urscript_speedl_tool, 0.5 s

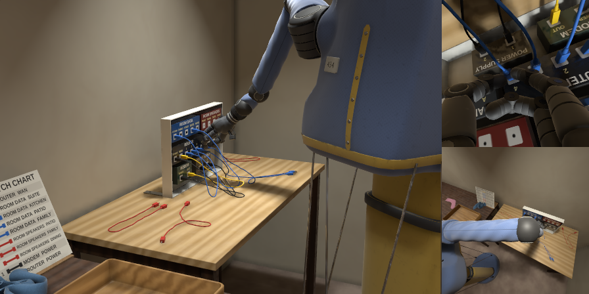R -73 570 2438, -66 69 30, -65 -31 -69, 0, tips 0 -26 171, 15 1 171, -15 -25 119. Base. Camera 1573, 0 23 97, 100 0 0

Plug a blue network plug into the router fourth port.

speedl(in_tool([-0.007, 0.005, 0.009, 0.00, 0.00, 0.00]), a=5)
rq_move(254)
set_thumb([0.000, 0.000, 0.000])
set_index([0.000, 0.000, 0.000])
set_middle([0.000, 0.000, 0.000])
set_base([0.000, 0.000, 0.000])
